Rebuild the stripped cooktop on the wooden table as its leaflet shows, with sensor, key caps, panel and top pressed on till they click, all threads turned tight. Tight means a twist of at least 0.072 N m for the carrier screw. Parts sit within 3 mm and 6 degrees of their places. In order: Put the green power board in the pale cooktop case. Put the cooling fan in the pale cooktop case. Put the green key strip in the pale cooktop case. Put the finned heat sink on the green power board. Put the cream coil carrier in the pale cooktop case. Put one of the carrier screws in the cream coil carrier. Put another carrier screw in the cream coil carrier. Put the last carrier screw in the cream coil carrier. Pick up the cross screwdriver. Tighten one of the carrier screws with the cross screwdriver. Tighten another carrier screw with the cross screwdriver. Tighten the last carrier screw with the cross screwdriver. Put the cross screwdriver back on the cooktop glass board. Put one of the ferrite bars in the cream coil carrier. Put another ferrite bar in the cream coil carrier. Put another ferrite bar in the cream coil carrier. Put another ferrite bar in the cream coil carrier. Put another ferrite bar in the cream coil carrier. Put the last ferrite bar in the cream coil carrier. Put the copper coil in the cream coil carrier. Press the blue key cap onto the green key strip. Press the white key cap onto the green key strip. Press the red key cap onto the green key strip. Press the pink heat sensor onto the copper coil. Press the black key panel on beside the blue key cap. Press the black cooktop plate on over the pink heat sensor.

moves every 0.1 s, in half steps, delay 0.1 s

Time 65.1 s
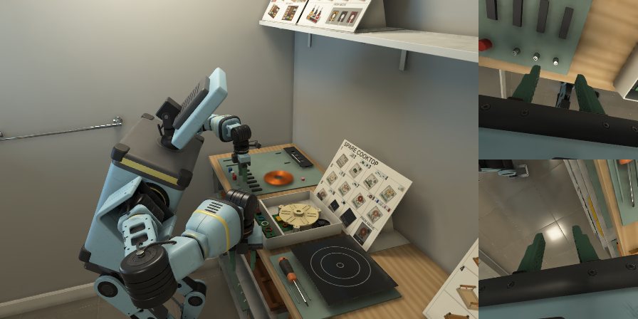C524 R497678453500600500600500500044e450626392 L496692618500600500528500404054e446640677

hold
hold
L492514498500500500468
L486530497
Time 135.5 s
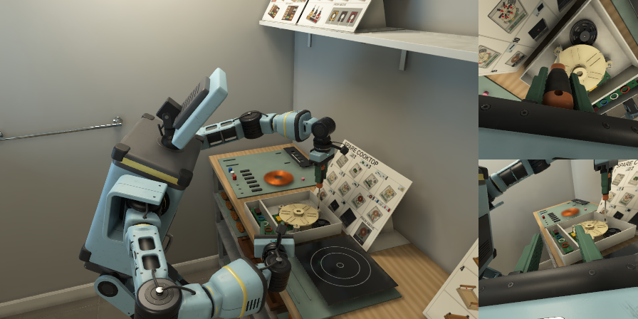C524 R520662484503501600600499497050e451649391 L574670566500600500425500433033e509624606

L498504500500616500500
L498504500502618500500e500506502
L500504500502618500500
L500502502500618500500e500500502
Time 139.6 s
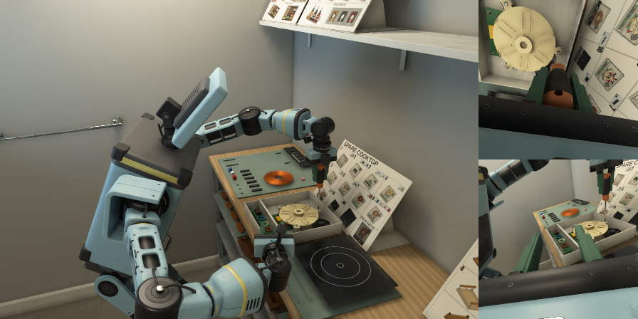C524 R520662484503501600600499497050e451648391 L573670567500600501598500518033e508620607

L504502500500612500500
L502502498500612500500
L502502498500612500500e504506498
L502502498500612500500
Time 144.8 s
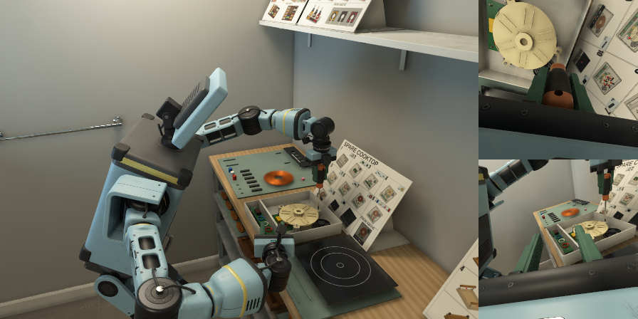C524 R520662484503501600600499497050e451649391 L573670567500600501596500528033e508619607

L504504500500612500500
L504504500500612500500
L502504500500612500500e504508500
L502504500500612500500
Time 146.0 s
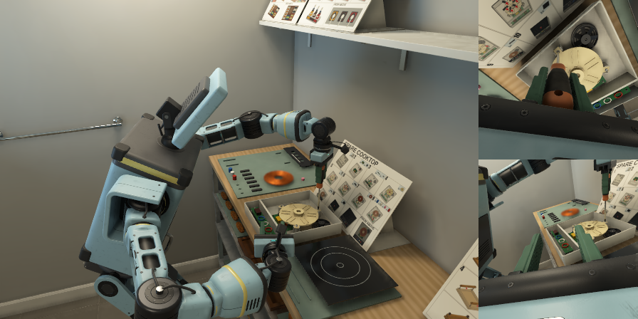C524 R520661484503501600600499497050e451649391 L574670566500600500433500426033e509623607

L498502498502618500500e498504502
L498502500500616500500
L498502502500616500500
L498502502500616500500e500500504
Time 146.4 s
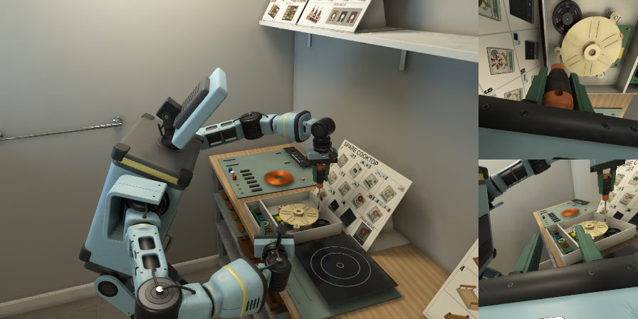C524 R520662484503501600600499497050e451649391 L573670565500600500400500505033e509624607

L498502502500618500500
L498502502500618500500
L500502502500616500500
L500498502500582500500e500496500
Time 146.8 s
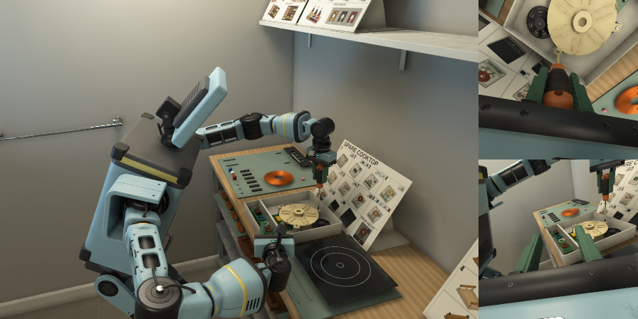C524 R520662484503501600600499497050e451648392 L573670566500600500442500581033e509625608

L500488500500516498500
L500484500500456498500
L502490498500414500500
L502498498500394500500
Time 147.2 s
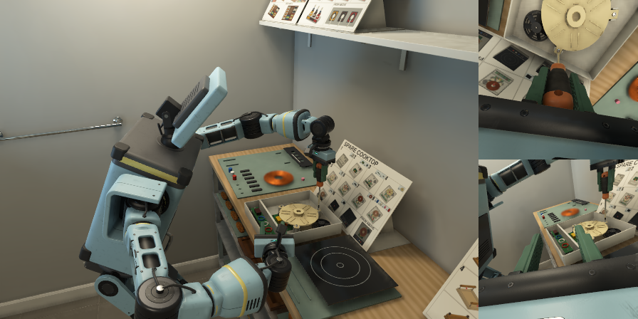C524 R520662484503501600600499497050e451648392 L573668566500600500442500581033e509624608

L502500498500388500500e500494496
L502500500500386500500
L502498500500386500500
L502498500500388500500e500492494
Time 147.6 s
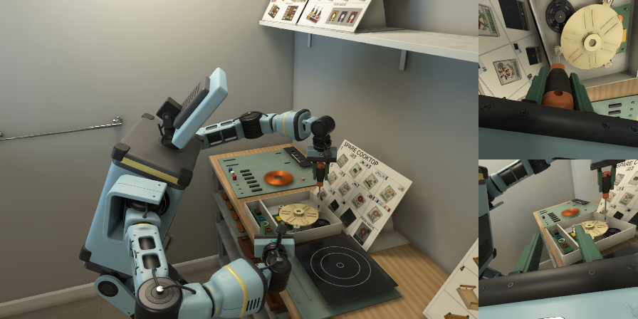C524 R520662484503501600600499497050e451649391 L573668566500600500400500508033e509624607

L502500500500388502500
L502498500500386500500
L502500502500386500500e498494502
L500500504498386500500
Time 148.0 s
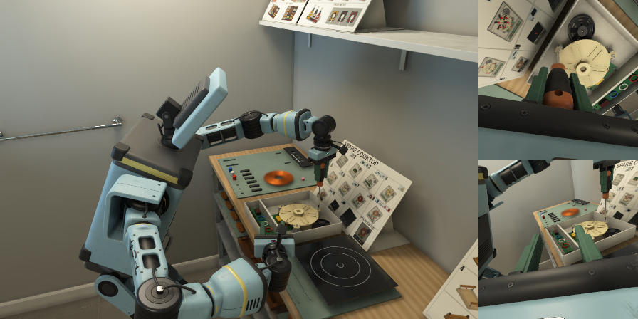C524 R520662484503501600600499497050e451649391 L574668566500600501429501430033e509623606

L500500502498386500500
L500500502500386500500e500494500
L500500502500388500500
L500498502500386500500e498492502
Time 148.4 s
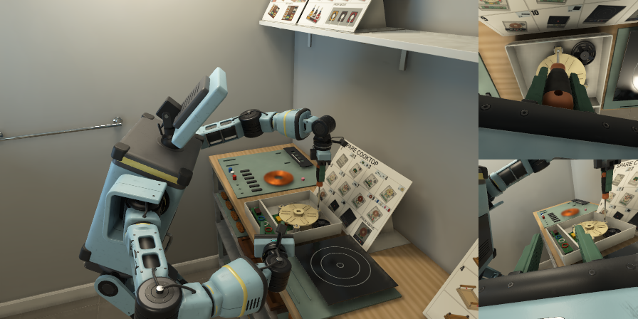C524 R520661484503501600600499497050e451648391 L574668566500600500508500400033e509622606

L498502504500386500500
Re502500500 L498498502500388500500e498490502
L498500500500386500500
L498498500500386500500
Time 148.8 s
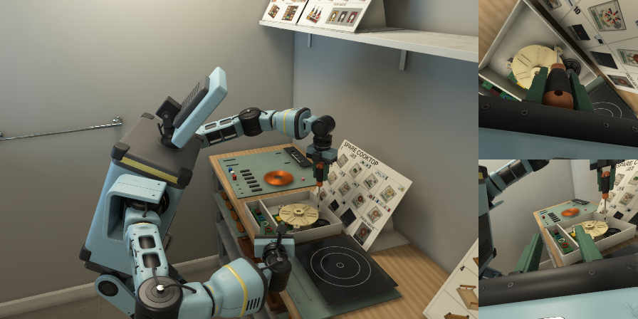C524 R520662484503501600600499497050e451648392 L574668567500600501581501442033e508620607

L498498500500388500500e496492502
L498500500500388500500
L498500498500388500500e494488500
L498500500500412500500
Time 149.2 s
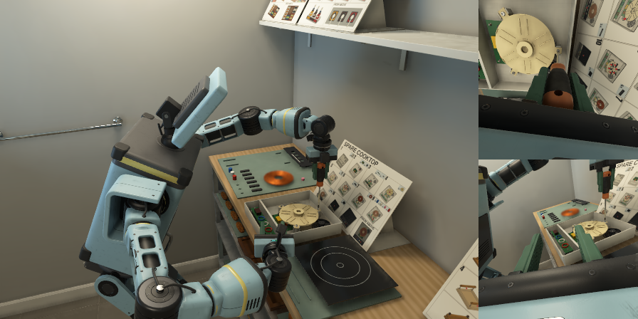C524 R520662484503501600600499497050e451648391 L573668567500600500597500524033e508619607

L498498500500460498500
L500498500500490498500
hold
hold
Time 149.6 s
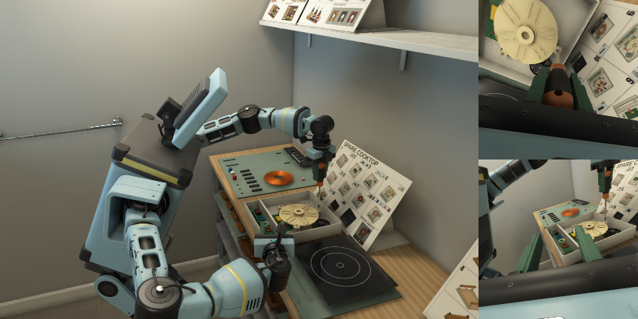C524 R520662484503501600600499497050e451648391 L573668567501600501586499551033e507617607

L498508500
L498516500500508500500
L500514500500548500500
L502506500500590500500
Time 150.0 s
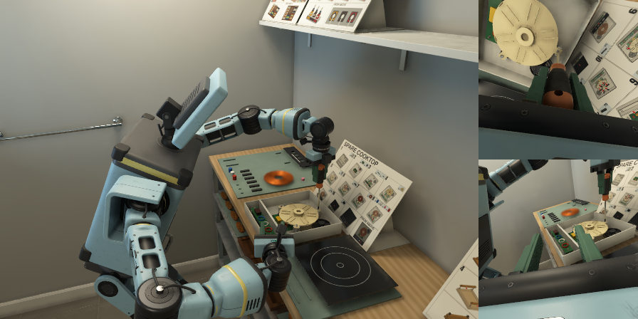C524 R520662484503501600600499497050e451648391 L573670567500600501589499545033e507618608

L504504500500608502500e500508498
L504504500500612502500
L502504500500612500500
L502504500500612500500
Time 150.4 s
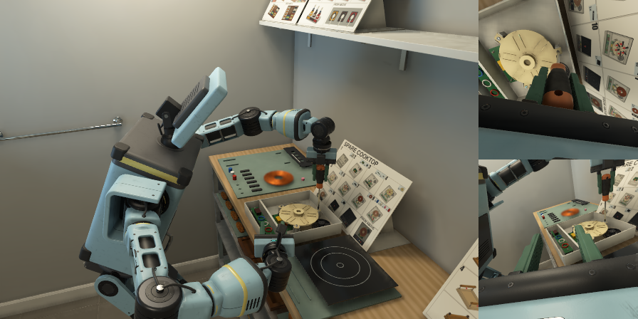C524 R520662484503501600600499497050e451648392 L573670567500600501594500466032e508620607

L502504500500612500500e504506500
L502504498500612500500
L502504498500612500500
L500504498500612500500e504504498
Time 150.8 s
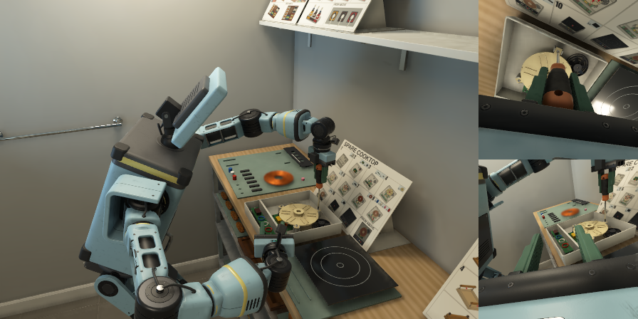C524 R520662484503501600600499497050e451648392 L574670566500600500536500407032e508622607

L500504498502614500500
L500504498502616500500
L500504498502616500500e502506498
L500504498500616500500
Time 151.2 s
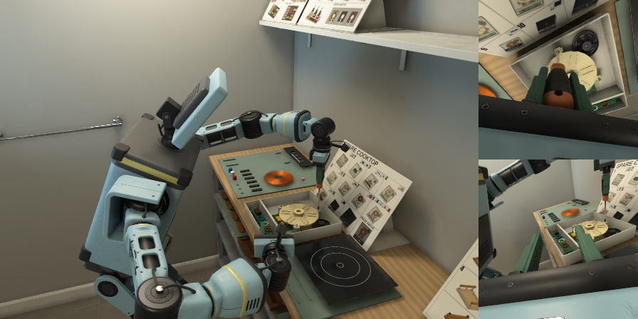C524 R520662484503501600600499497050e451648391 L574670566500600500451500413032e509623607

L498504498500616500500
L498504500500616500500e502502502
L498504500502618500500
L498504500502618500500
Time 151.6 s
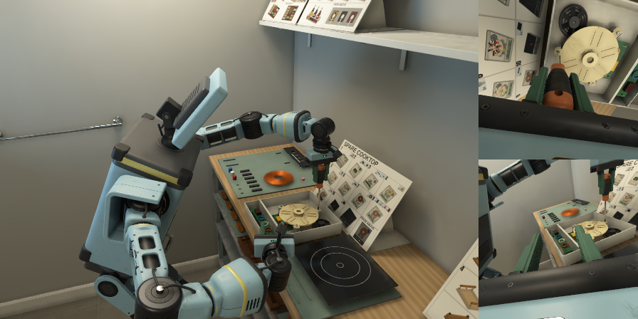C524 R520662484503501600600499497050e451648391 L573670566500600500401500483032e509624607

L498504500500618500500e502504502
L498504502500618500500
L498504502500618500500
L500502502500616500500e500504504
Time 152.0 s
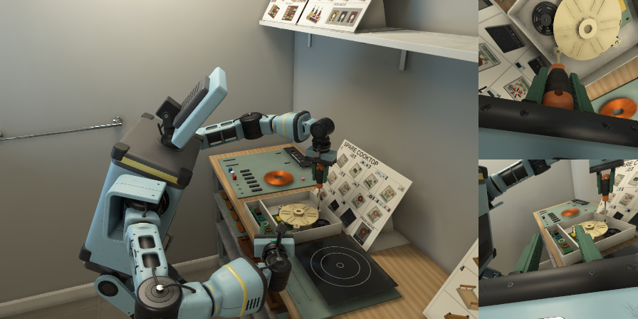C524 R520662484503501600600499497050e451648391 L573670566500600500425500567032e509625608

L500498502500582500500
L500490500500518500500
L502486500500456500500
L502490498500414500500
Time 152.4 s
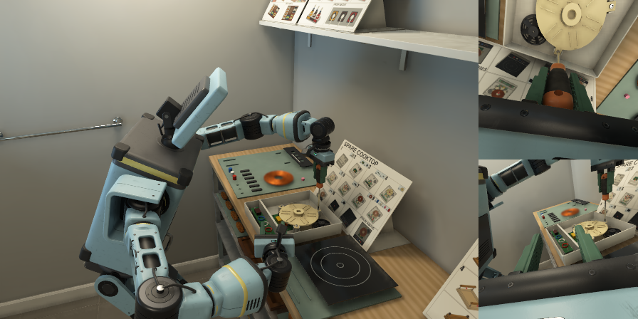C524 R520662484503501600600499497050e451648391 L573669566500600500455500590032e509625608

L502496498500394500500e498492496
L502500500500388500500
L502498500500386500500
L502498500500388500500e498490496
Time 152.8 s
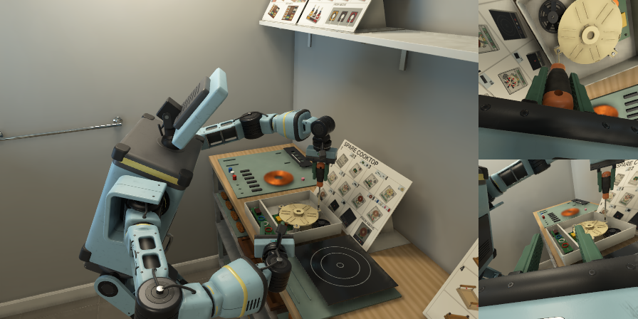C524 R520662484503501600600499497050e451649391 L573668566500600500404500530033e509624607

L502500500500388500500
L502500500500388500500
L500502500500386500500
L502498502500386500500e498492500
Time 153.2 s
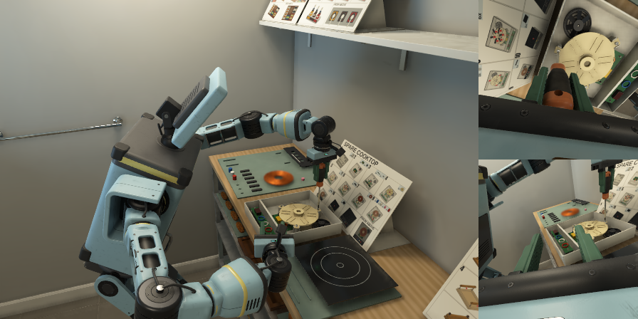C524 R520662484503501600600499497050e451648391 L574668566500600501415500447033e509623606

L502500504498386500500
L500500502498388500500
L500500502500386500500e500494502
L500500502500388500500
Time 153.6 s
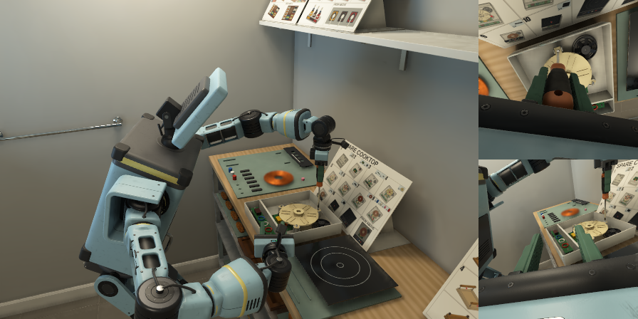C524 R520662484503501600600499497050e451648391 L574668566500600500486500401033e509622607

L500498502500386500500e498490500
Re500504500 L498500502500388500500
L498498500500386500500
L498502502500386500500e496492502
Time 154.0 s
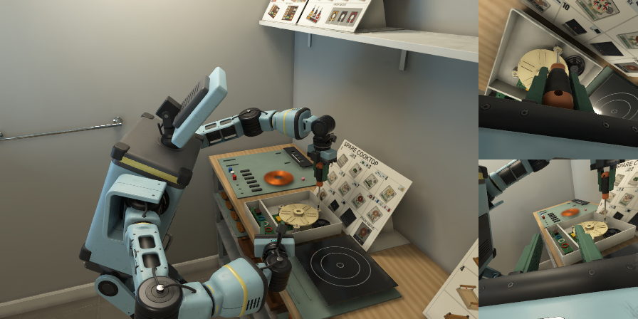C524 R520662484503501600600499497050e451648392 L573668567500600501567500426033e508620607

L498496500500388498500
L496500500498388500500
L498500500498388500500e496492504
L498498500500386500500
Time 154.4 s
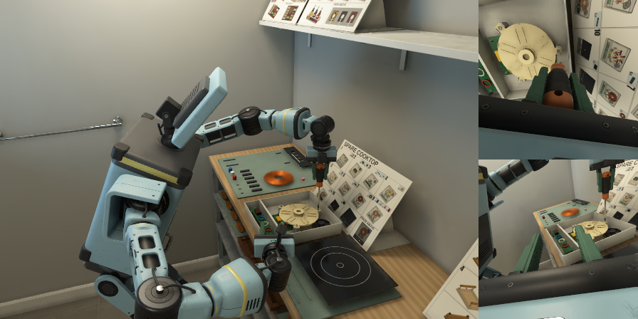C524 R520662484503501600600499497050e451648392 L573668567500600500600500502033e508619607

L498498498500412500500
L498500500500460500500
L500500502500490500500
hold
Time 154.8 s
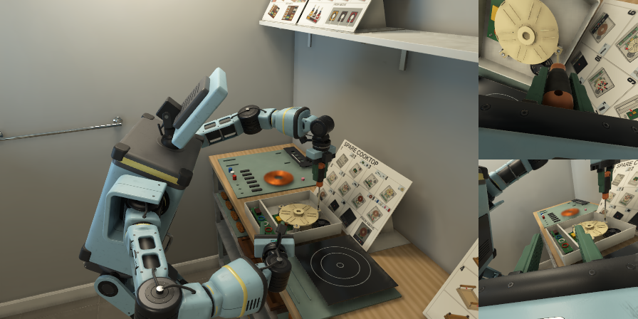C524 R520662484503501600600499497050e451649391 L573668567500600500586500551032e507618607

hold
L500510498
L500518500500508500500
L500514502500548500500e502506504
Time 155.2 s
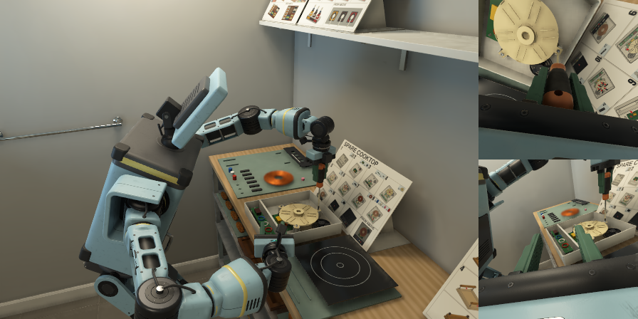C524 R520662484503501600600499497050e451649391 L573670567500600500586500550033e508618607

L502504500500590500500e500500498
L502504500500608500500
L502504500500612500500
L502504500500612500500
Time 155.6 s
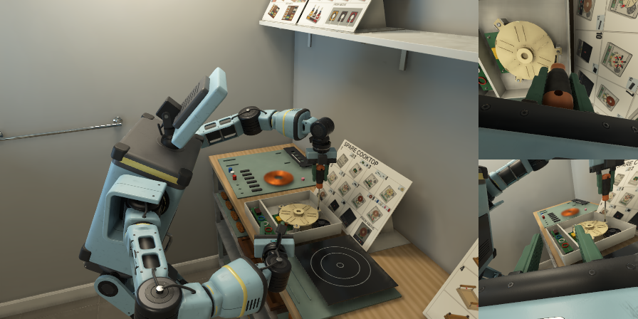C524 R520662484503501600600499497050e451648392 L573670567500600500599500487032e508619608

L502504500500612500500e502506496
L502504498500614500500
L502504498502612500500
L502504498502612502500
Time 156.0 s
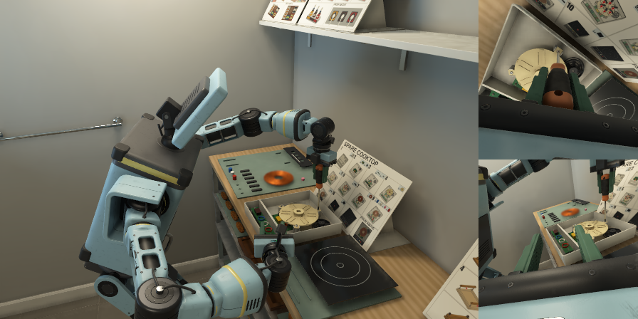C524 R520662484503501600600499497050e451649391 L573670567501600500555500417032e508621608

L502504498500614502500e502506494
L500504498500614500500
L500504498500616500500
L500504498500618500500e504508498
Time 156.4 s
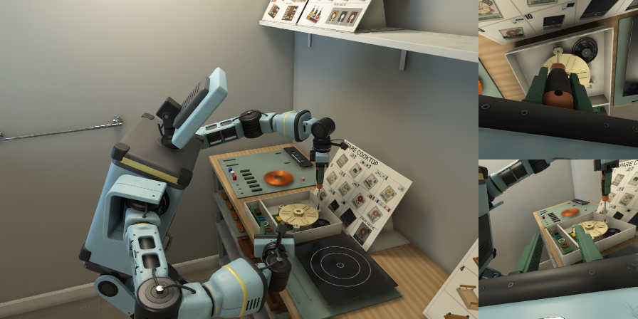C524 R520662484503501600600499497050e451648391 L574670566500600500472500404032e509623607

L498504498500616500500
L498504498500616500500e500502502
L498504500500618500500
L498504500502618500500
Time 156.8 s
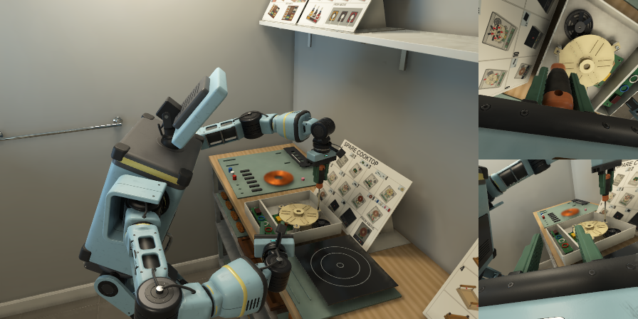C524 R520661484503501600600499497050e451649391 L573670566500600500408500461032e509624607

L498504500502616500500e502504500
L498504500500616500500
L498504502500616500500
L500504502500592500500
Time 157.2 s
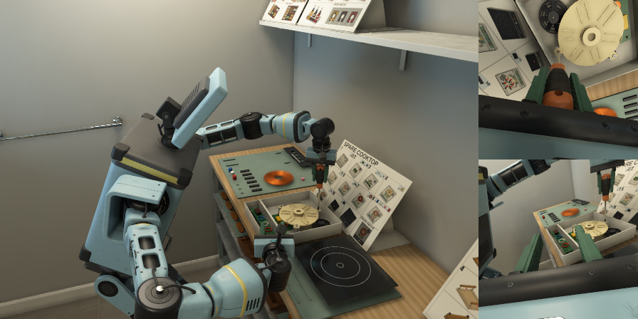C524 R520662484503501600600499497050e451648391 L573670566500600500412500547032e509625608

L500504500500546500500
hold
hold
L500504500500550500500e500494500
